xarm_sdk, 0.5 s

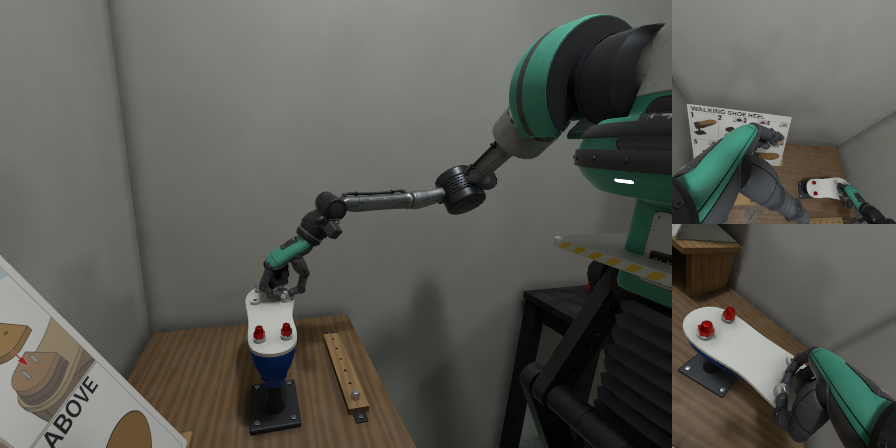R 470 -385 170, -1 0 -100, 100 2 -1, 4, tips 18 32 106, 19 60 108, 7 43 65, -10 41 57, -21 41 52. L 498 30 646, -4 -73 -68, -93 -22 29, 96, tips 15 12 123, 21 -106 124, 4 -106 125, -13 -107 122, -28 -104 102. Base. Camera 514 262 494, -23 -94 -24, -97 23 2
right.set_servo_cartesian([469.6, -385.4, 170.2, -179.3, -0.2, 91.1])
right.set_gripper_position(38)
right.move_thumb(17.9, 32.4, 106.4)
right.move_index(19.3, 60.0, 108.0)
right.move_middle(6.6, 43.4, 64.5)
right.move_ring(-9.5, 40.9, 57.1)
right.move_little(-21.5, 41.1, 52.2)
left.set_servo_cartesian([497.9, 29.9, 645.9, 156.7, -42.3, -60.3])
left.set_gripper_position(850)
left.move_thumb(15.0, 12.0, 123.1)
left.move_index(21.1, -105.6, 124.2)
left.move_middle(3.9, -106.2, 125.3)
left.move_ring(-12.6, -106.9, 121.5)
left.move_little(-28.1, -104.4, 102.2)
base.move(0.0, 0.0, 0.0)

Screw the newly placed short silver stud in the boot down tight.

right.set_servo_cartesian([468.5, -385.9, 168.9, -179.7, 0.0, 29.9])
right.set_gripper_position(0)
right.move_thumb(18.5, 38.9, 103.5)
right.move_index(19.6, 53.1, 104.2)
right.move_middle(6.6, 44.8, 62.7)
right.move_ring(-10.3, 42.6, 56.0)
right.move_little(-21.4, 41.9, 50.5)
left.set_servo_cartesian([498.1, 30.2, 645.7, 156.7, -42.3, -60.2])
